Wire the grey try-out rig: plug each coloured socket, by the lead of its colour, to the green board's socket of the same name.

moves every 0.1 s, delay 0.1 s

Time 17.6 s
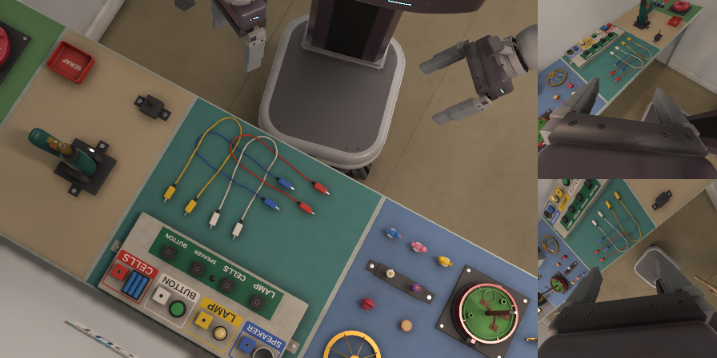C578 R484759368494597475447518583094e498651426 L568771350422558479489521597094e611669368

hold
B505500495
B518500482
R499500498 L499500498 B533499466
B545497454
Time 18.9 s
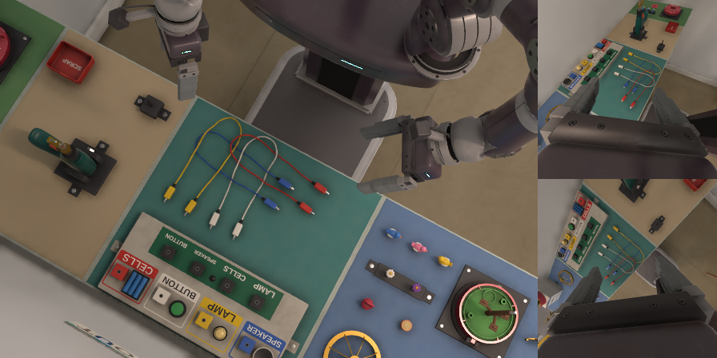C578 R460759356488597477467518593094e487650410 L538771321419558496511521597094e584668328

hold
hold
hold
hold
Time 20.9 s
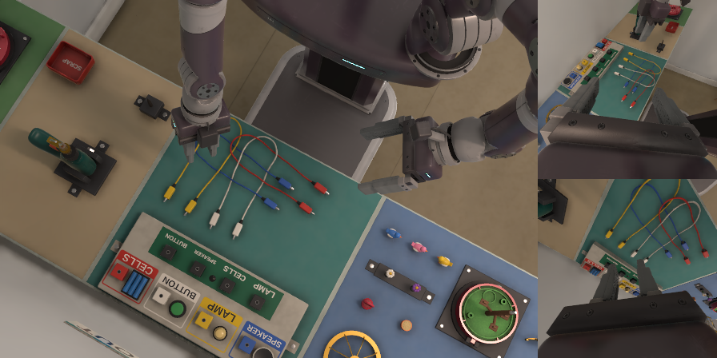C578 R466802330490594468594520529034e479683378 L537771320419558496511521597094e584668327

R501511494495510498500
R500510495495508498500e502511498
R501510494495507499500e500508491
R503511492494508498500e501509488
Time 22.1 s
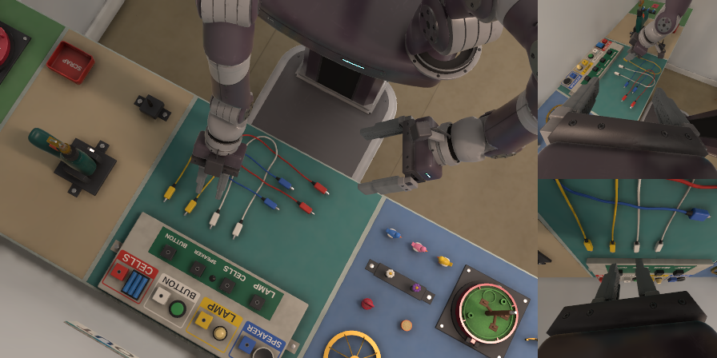C578 R469826316477581446595506469030e483710367 L537771320419558496510521597094e584668327

R501519492493507498500
R500516494496504499500
R499512496498502499500
R499506497
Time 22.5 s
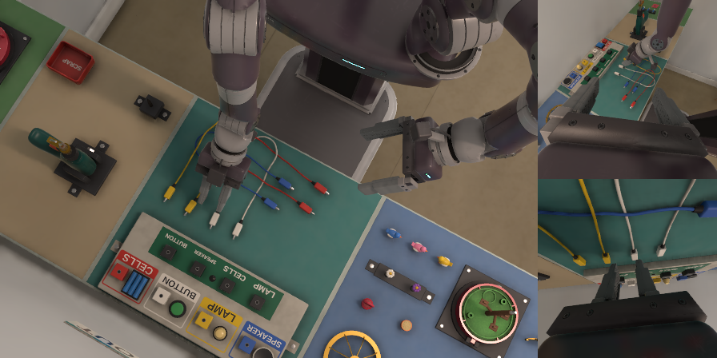C578 R469834312474577442591501459030e485721360 L537771320419558496510521597094e584668327

R500503499
R500501500
hold
hold
hold
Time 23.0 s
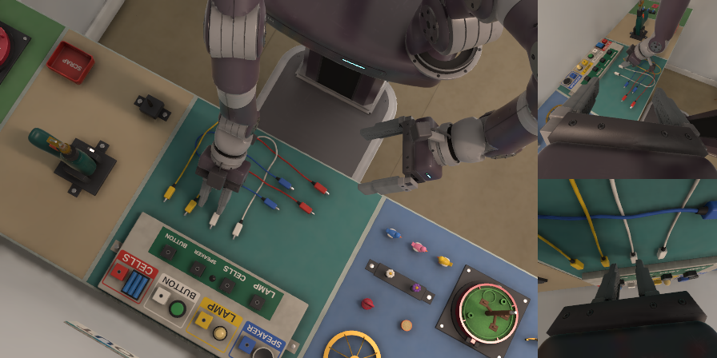C578 R469836311474577442591500459030e485724359 L537771320419558496511521597094e584668327

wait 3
R500499502
hold
hold
R499499501
hold
R500499501
R503499499499499500500
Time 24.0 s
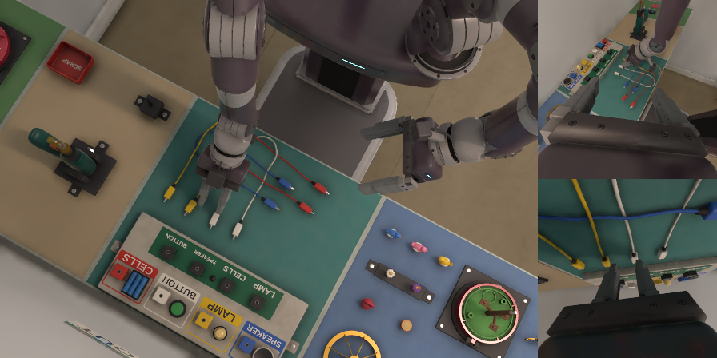C578 R469836312474577442591500459030e484723360 L537771320419558496511521597094e584668327

R506500497
R507503495499499499500
R505505494
R501507495
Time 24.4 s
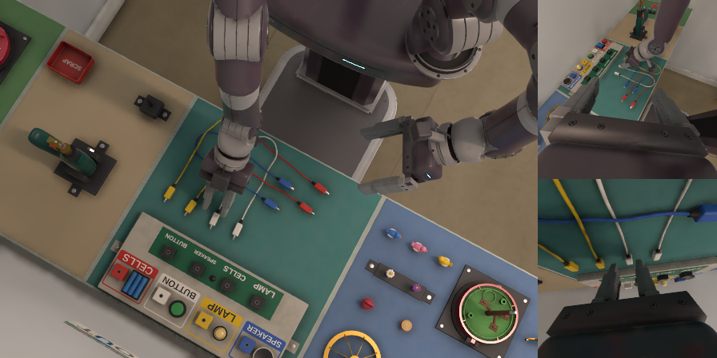C578 R471837310475576440592499460030e486725359 L537771320419558496511521597094e584668327

R498508496
R497508496
R498508497
R498505497
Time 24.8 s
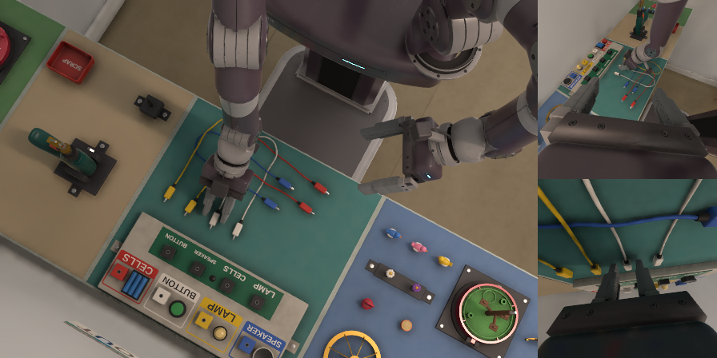C578 R471841307475576440592499460030e485730357 L537771320419558496510521597094e584668327

R499503498
hold
hold
hold
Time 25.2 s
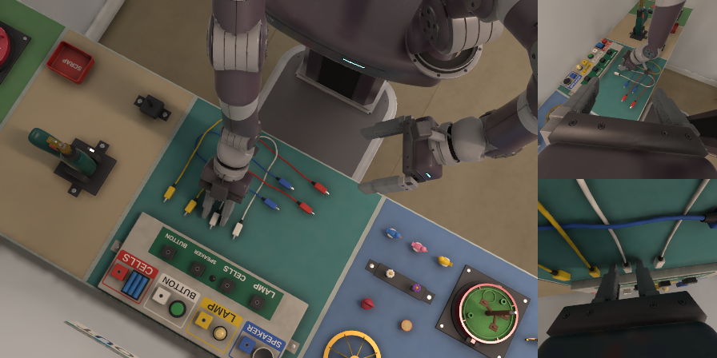C578 R470842306475576440592499460030e485731357 L537771320419558496511521597094e584668326

R500501501500500500470
hold
hold
hold
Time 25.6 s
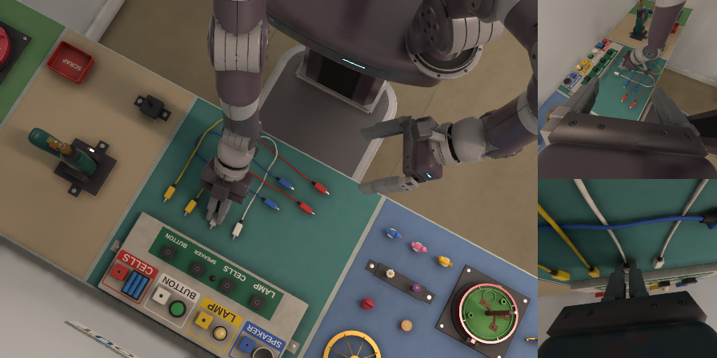C578 R471842306475576440592499461012e485731357 L538771320419558496510521597094e584668326

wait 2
R498497501500501499500
R497492500499502498500
R497485499497507496500
R496480498494514493500
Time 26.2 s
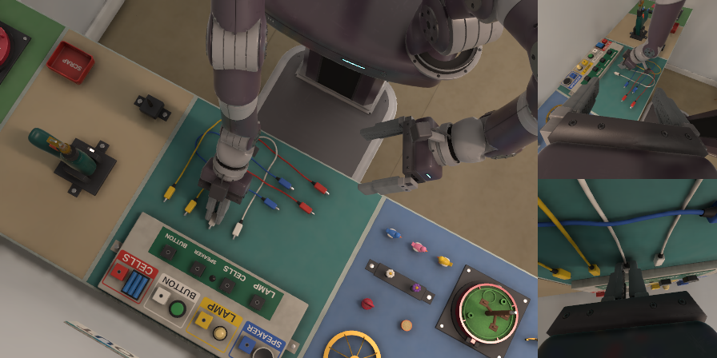C578 R470840306475576440591498459012e485729357 L537771320419558496511521597094e584668327

R494477496491522488500
R492477495488529484500
R491481495485533481500
R491484494483535480500
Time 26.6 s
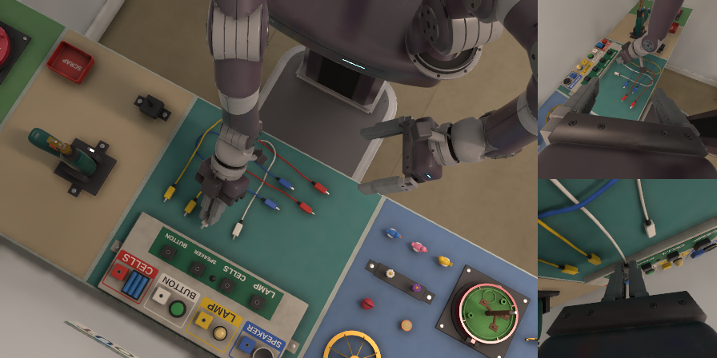C578 R467831304469574440571476434012e486722359 L537771320419558496511521597094e584668326

R491487495482535480500
R491488495481535479500e504498498
R491489494480535479500
R491491495480535479500
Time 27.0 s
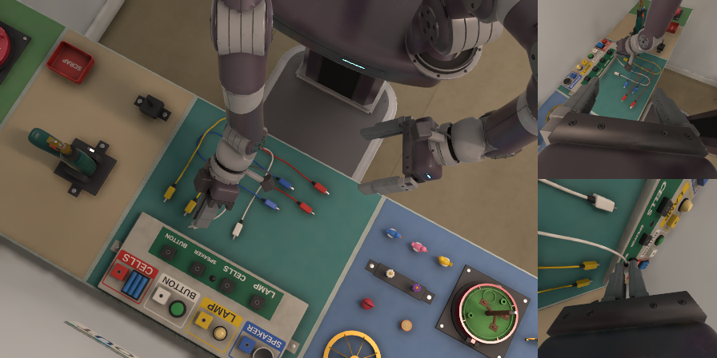C578 R463825301459569440516441421012e487720359 L537771320419558496511521597094e584668326

R492492494479534480500
R492493494478533480500
R491494495478533480500
R491494495477533479500
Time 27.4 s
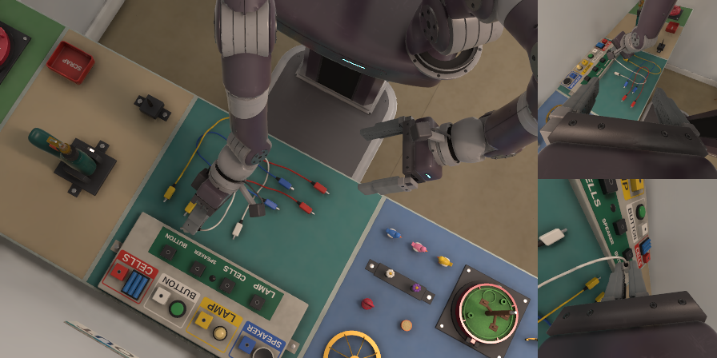C578 R460822298449565444457424451012e488721359 L537771320419558496510521597094e584668326

R492495493476533479500
R491496493477533480500
R491497493476533480500
R491498494475532481500
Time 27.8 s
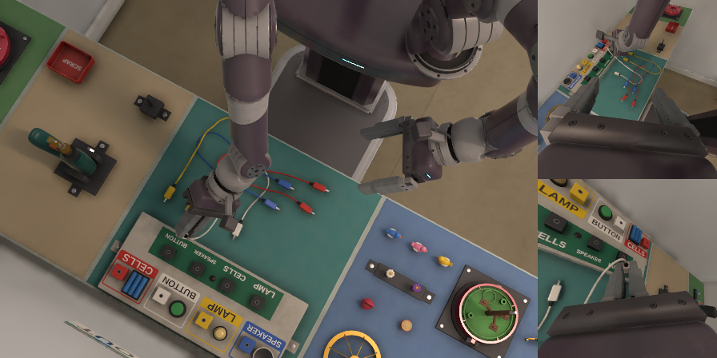C578 R456820294442564449423437509012e489724359 L537771320419558496510521597094e584668326

R491499494475532481500
R491501493476531482500
R491505493478528484500
R491507494482523487500
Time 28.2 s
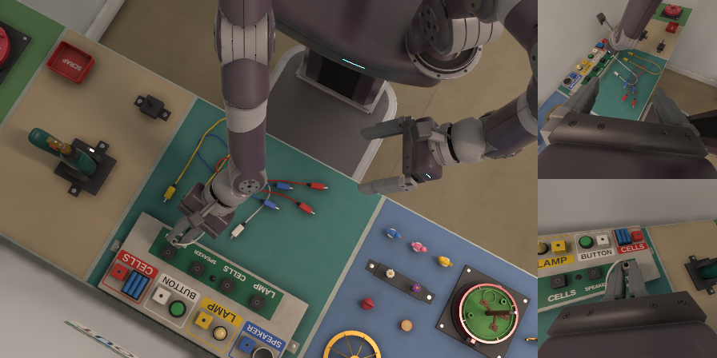C578 R452820291437564456428474565012e488728358 L537771320419558496510521597094e584668326

R493508495487515491500
R494508497492509495500
R496506498496504498500
R498504500
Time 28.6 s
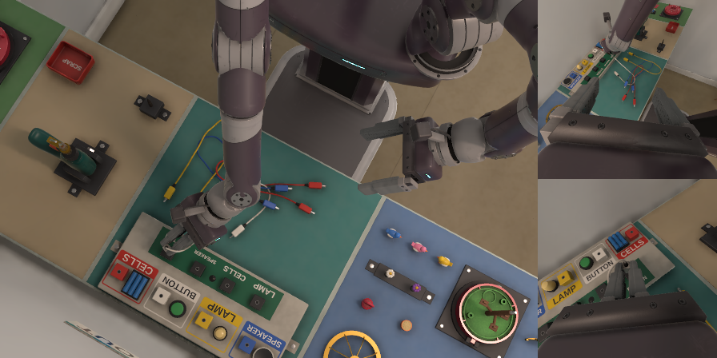C578 R448824288435564459446500584012e487734356 L537771320419558496510521597094e584668326

hold
R500500501
hold
hold
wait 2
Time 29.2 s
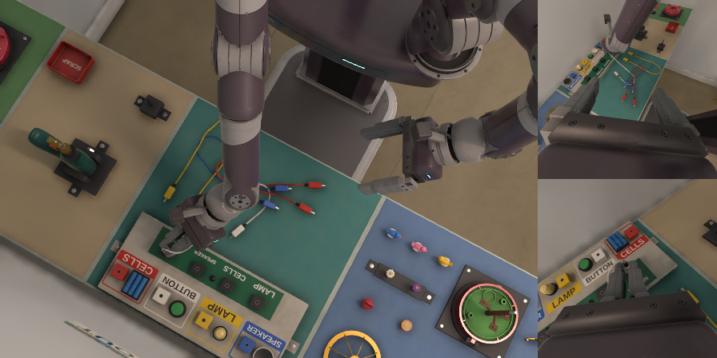C578 R448826288435564459447501585012e486736356 L537771320419558496511521597094e584668326

R499500501
R499502501501500500500
R499503501
R499503500
R499503500
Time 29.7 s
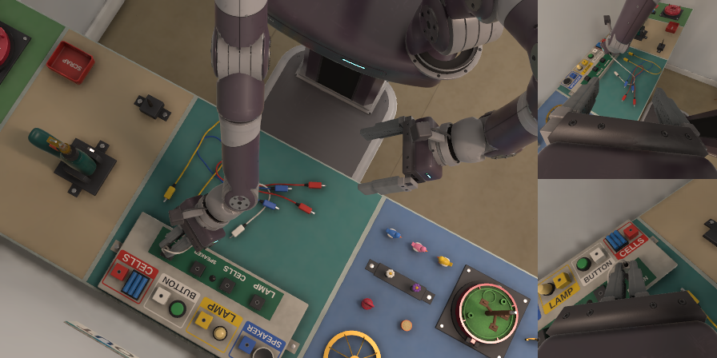C578 R448827288435565460447500585012e486737355 L537771320419558496511521597094e584668326

R500504501e499501496
R500504502
R500506502
R499509502
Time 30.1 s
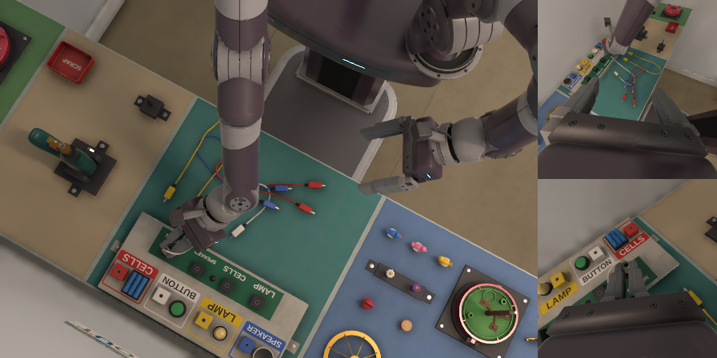C578 R448829287435564459447500585012e486737354 L538771320419558496510521597094e584668326

R500510502
R500513503
R499515503
R500513504
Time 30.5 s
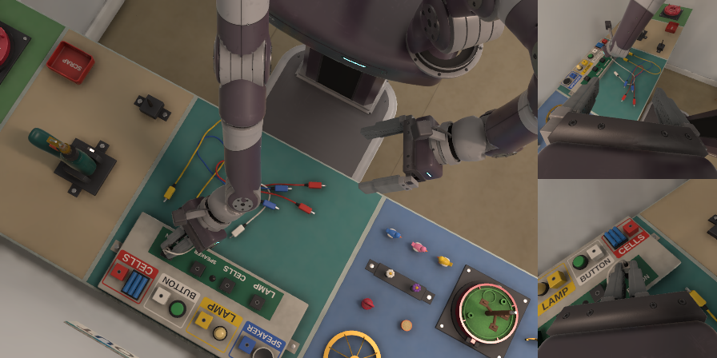C578 R448831287434563459447500585012e487741354 L538771320419558496510521597094e584668326

R500514504
hold
hold
R499510503
R499505503
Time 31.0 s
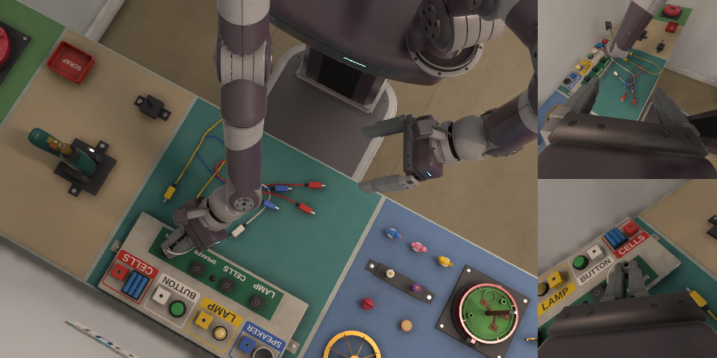C578 R448831287433562458447500585012e487742354 L538771321419558496510521597094e584669326

R499502502
R499499501
R499498501
hold
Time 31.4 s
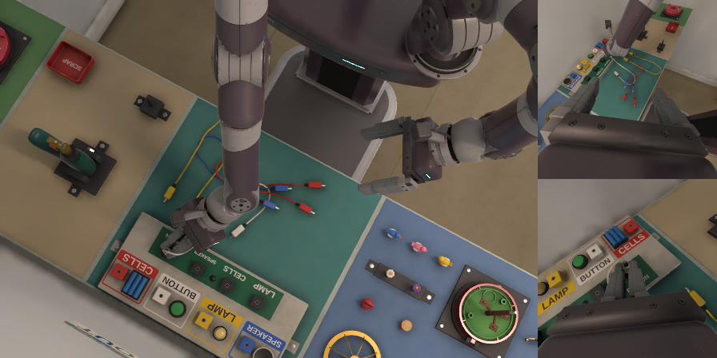C578 R448831287435564459447500585012e486739354 L537771320419558496511521597094e584668326

hold
R500498501500500500514
hold
hold
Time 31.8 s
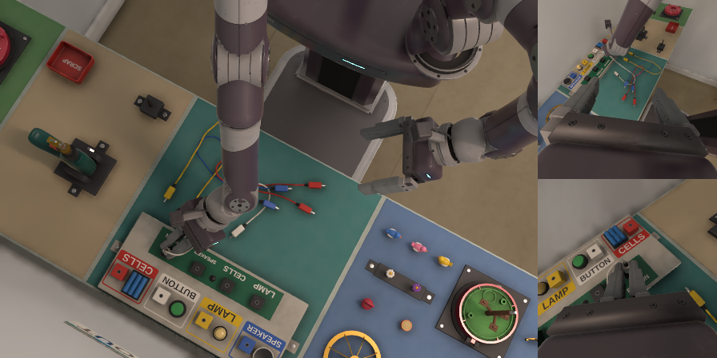C578 R448830287436565460447500585025e486739354 L537771320419558496511521597094e584668326

hold
R502498502
R504496504
R509493507501498501500
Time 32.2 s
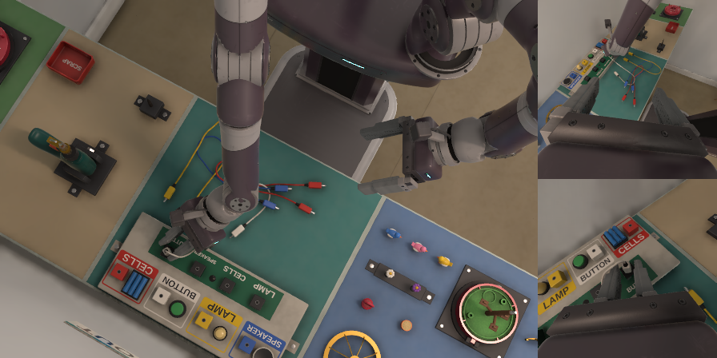C578 R448830288435565460447500585026e486739354 L537771320419558496511521597094e584668326

R515490511502495504500
R519488514505489508500 Le498501506
R521488515510482512500
R520491516514476517500
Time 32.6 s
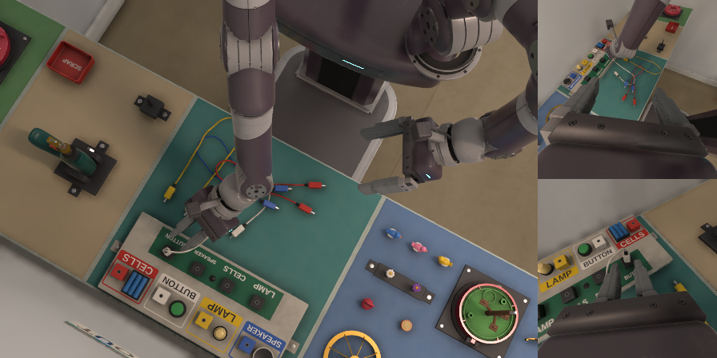C578 R455826293435562455437490577026e490734357 L537771320419558496511521597094e584668327

R516494514516471521500e509492506
R514496512517468524500e506490497 Le500500499
R513498511518466525500e504492497 Le499500503
R511499510517467525500e500495498 Le499500504
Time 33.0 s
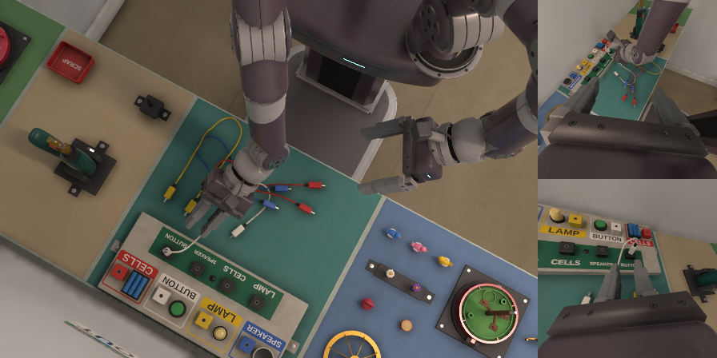C578 R463823298440554441421450535026e494729360 L537771320419558497511521597094e584668327

R511498509516467525500e498496499 Le499500503
R511499509516467525503e495497502 Le499500503
R510500509515467525500
R510500508514466526500
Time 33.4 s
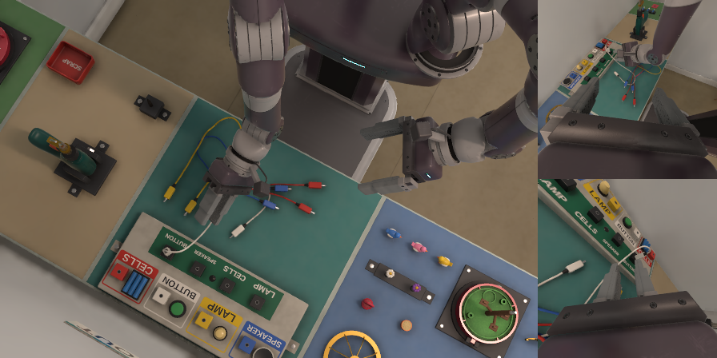C578 R468823302455550426443420481029e493727360 L537771320419558496511521597094e583669329

R509500508513466526500
R510500508512466526500
R510501507510466526500
R509501506509465525500
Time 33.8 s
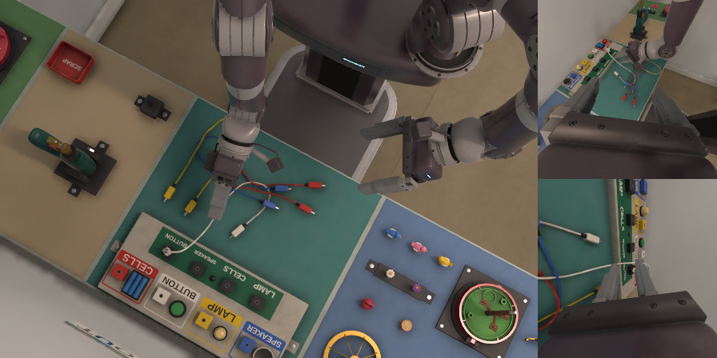C578 R473823305476551417497415448029e487725361 L537771320419558496511521597094e583669329

R509501507509464525500
R510502507508464525500
R510502507506463524500
R510502507505462524500
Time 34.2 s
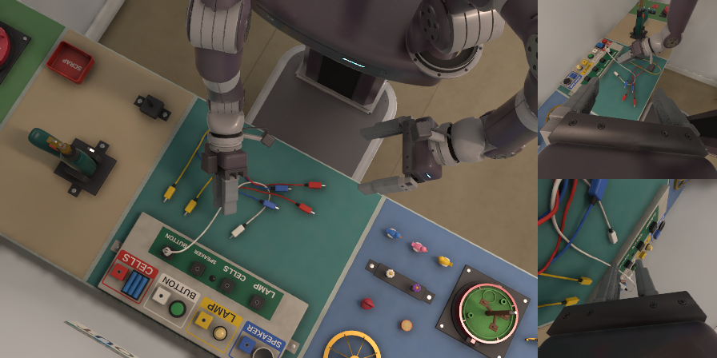C578 R478824308502557418557432454029e478723363 L537771320419558496511521597094e583669329

R509503506503461523500e479493496
R509503506502461522500
R510504506501460521500
R510504506499459519500
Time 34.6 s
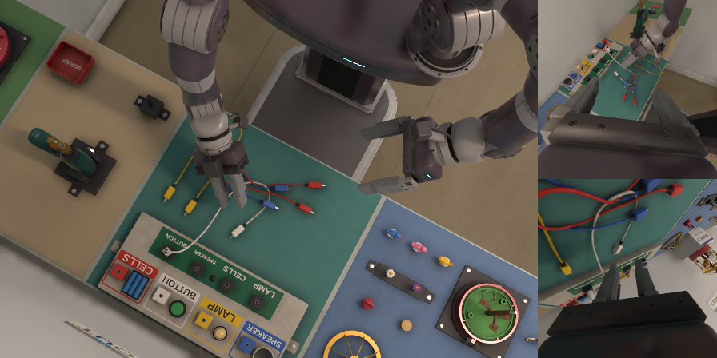C578 R483826311528565429591459499029e470720362 L537771320419558496510521597094e583669328

R510505506498459518500
R511506506497459516500
R511506505496458514500
R511508506495460512500
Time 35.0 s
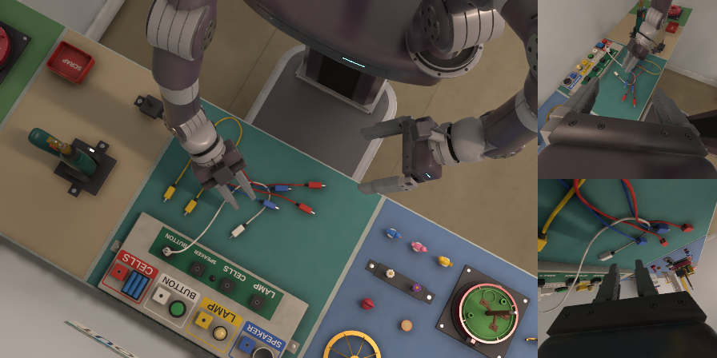C578 R488828314549572451580484557029e465720359 L537771320419558496510521597094e583669329

R511510505495465509500
R511510505496472507500
R509509504497481504500
R507508503498489502500
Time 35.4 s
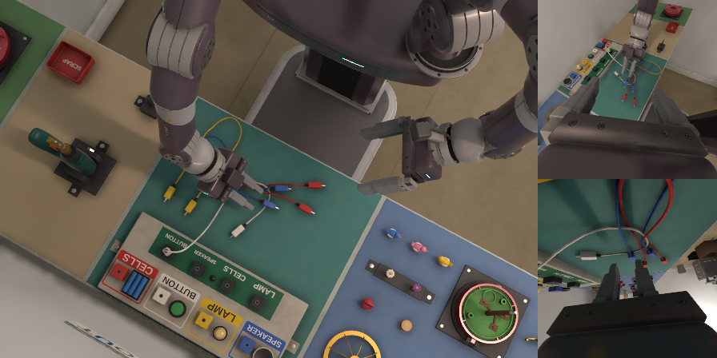C578 R492833316559576472545498589029e465723353 L537771320419558496510521597094e583669329

R505505501499495501500
R502502500
hold
hold
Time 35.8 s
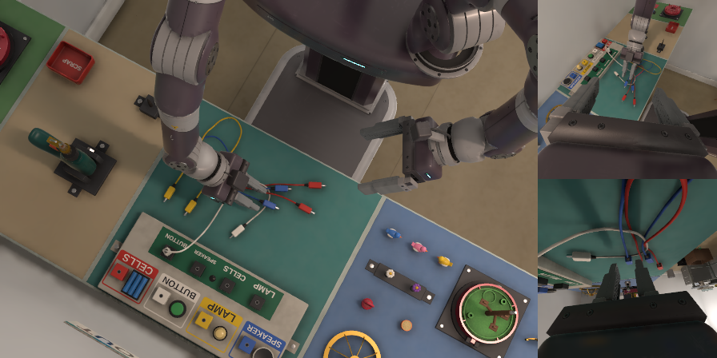C578 R494835316560576476538500593029e466726352 L537771320419558496510521597094e583669329

hold
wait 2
R503501501501501503491
R507502500503501507500
R510504498505501510500
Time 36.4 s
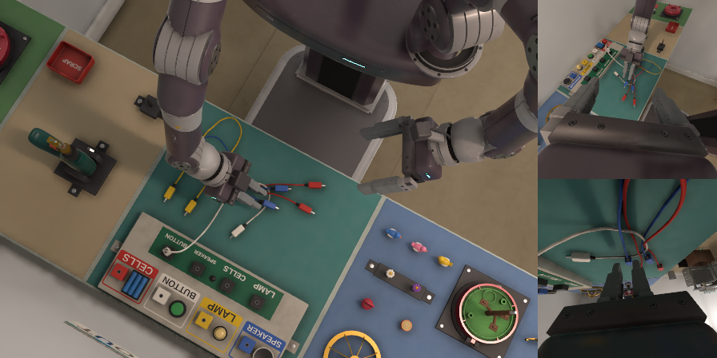C578 R495836316557579476539499592020e467726352 L537771320419558496511521597094e583669329

R512506497506501512500
R510508499505500509500
R506508499502500504500
R502506500
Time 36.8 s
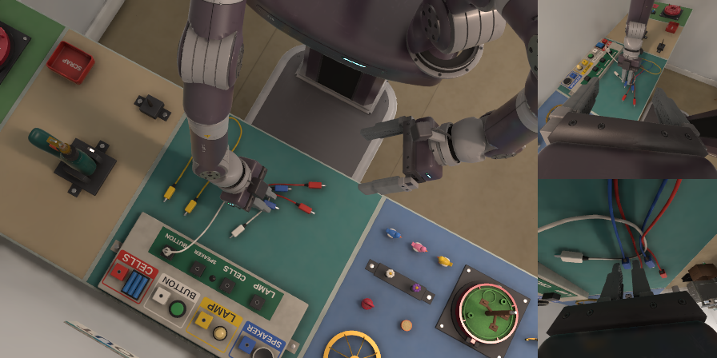C578 R499839315545587482539498592020e475723348 L538771320419558496510521597094e583669329

R500504500500500500500
hold
hold
R500499501500500500480
hold
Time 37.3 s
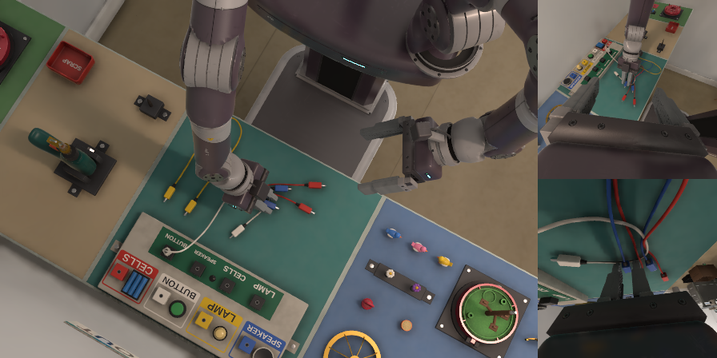C578 R499841314545588483539498592020e476725348 L537771320419558496510521597094e583669329

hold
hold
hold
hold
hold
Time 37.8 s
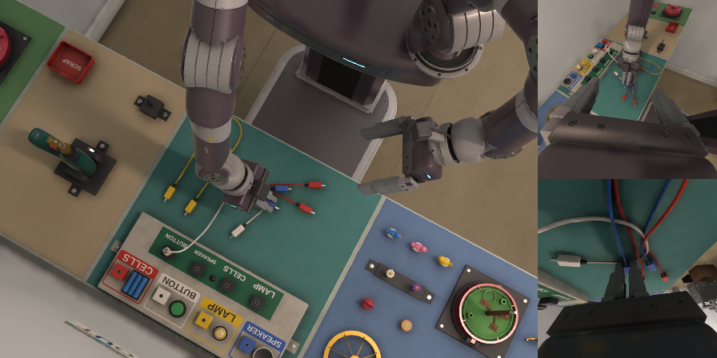C578 R499841314545588483539498592012e476725347 L537771320419558496511521597094e583669329

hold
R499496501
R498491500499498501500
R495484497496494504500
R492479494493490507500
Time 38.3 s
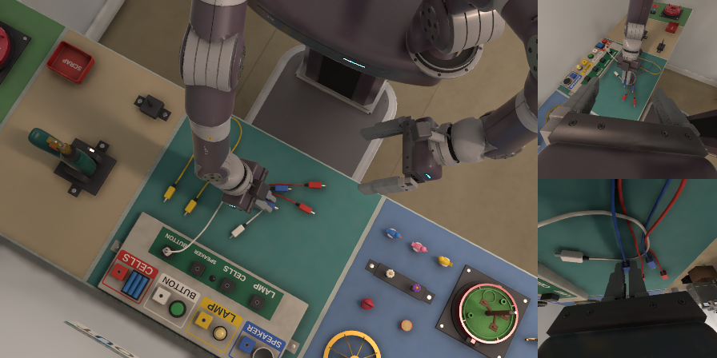C578 R499839314544588483537500593012e476723348 L537771320419558496511521597094e583669329

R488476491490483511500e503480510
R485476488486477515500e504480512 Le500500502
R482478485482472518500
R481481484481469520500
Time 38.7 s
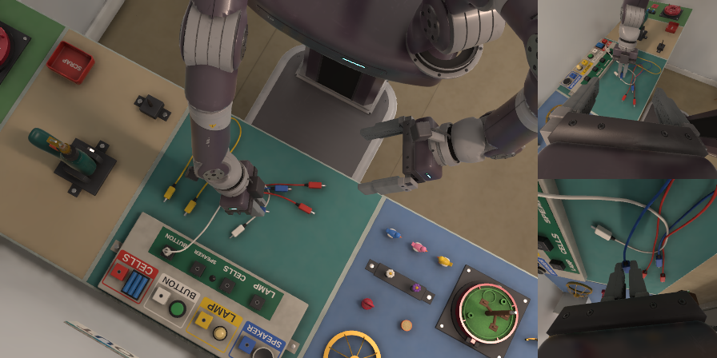C578 R493829309533591477506523597012e477714352 L537771320419558496511521597094e583669329

R480484483481469521500
R479486482480469521500 Le501500496
R479489483480469521500
R479491484480469521500e498513522
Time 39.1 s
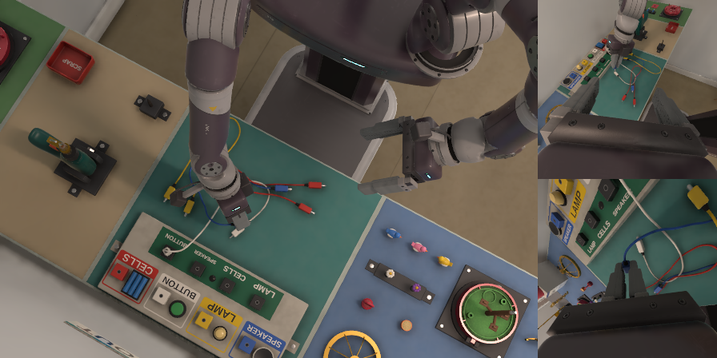C578 R484822301520590462452543576012e478712359 L537771320419558497511520597094e583669328

R479492483480468521500e495515518 Le500500499
R479493482480468521500e492515512 Le501500496
R479495482479468521500e489516506 Le501500496
R479498482479468521500e486519502 Le501500497
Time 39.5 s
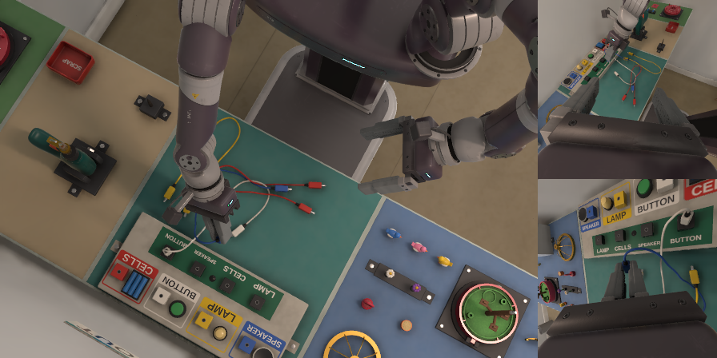C578 R475820292517581444412538528012e476718367 L537771320419558496511521597094e584668328

R480500482481470520500
R481502483482472518500e482519491
R483505485485477515500
R486508487488483512500e485520490 Le500500499
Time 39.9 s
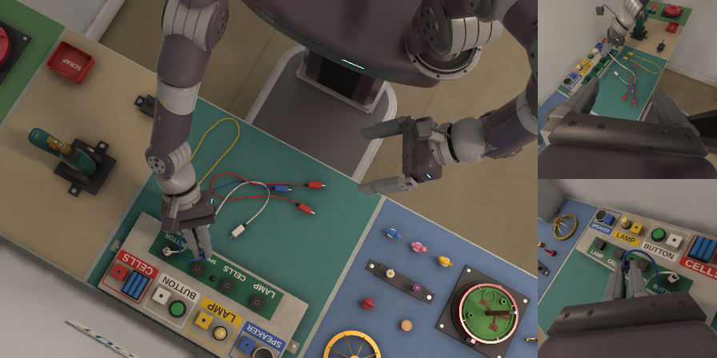C578 R467820284524568431403513478012e469726365 L537771320419558496510521597094e584668327

R491509491493489507500
R495508494497494503500
R497506497498498501500
R499504499
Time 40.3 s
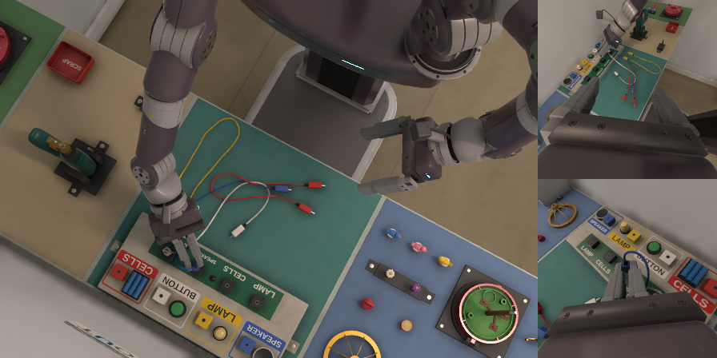C578 R463824280529564429407501463012e464734362 L537771320419558496510521597094e584668327

hold
hold
hold
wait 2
R500502502498500499500
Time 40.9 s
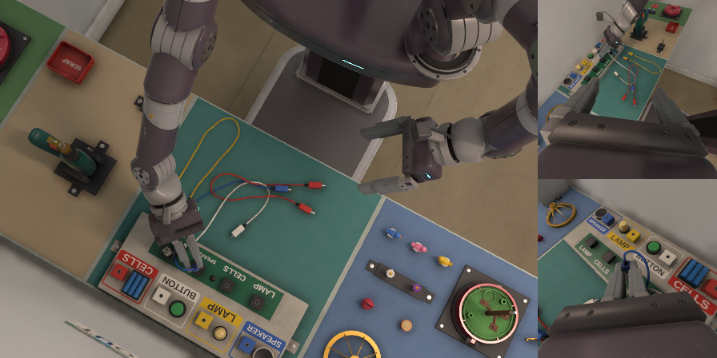C578 R463825279529564429407501464012e464735362 L537771320419558496511521597094e584668327

R501504502496500499500
R501505502496500499500e498508500
R500505502497500499500
R500504502
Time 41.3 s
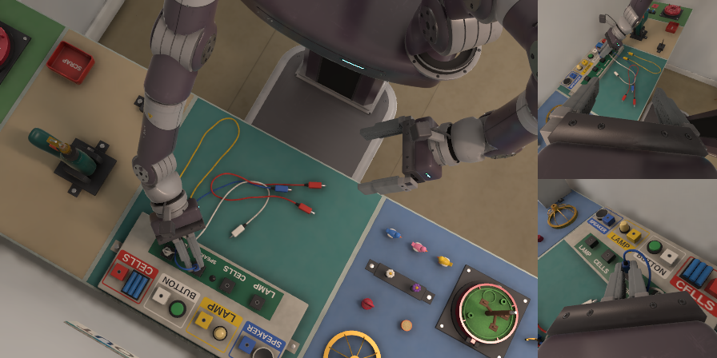C578 R463827280530560426407501463012e464738362 L537771320419558496511521597094e584668327

R500504501
R500505501
R500506501
R500507502
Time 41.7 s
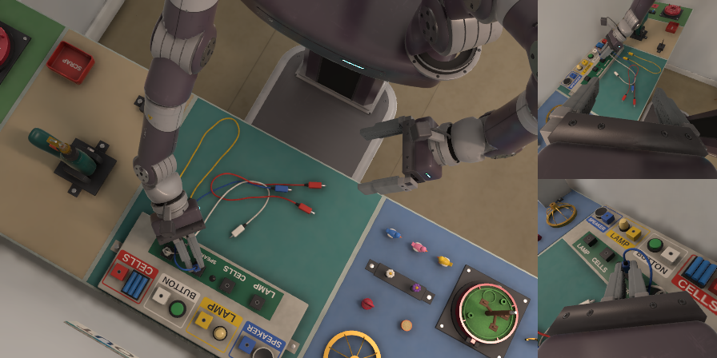C578 R463829280530559425407501463012e463741362 L537771320419558496511521597094e584668327

R500510503
R500512504
R501513504
R501512504e498502494
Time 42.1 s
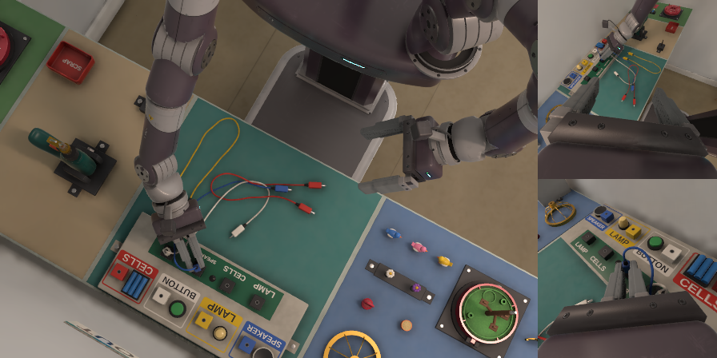C578 R463831280530557424407501463012e463744362 L538771320419558496510521597094e584668327

R501513504e498501493
R501514504
R501513504
R501509504
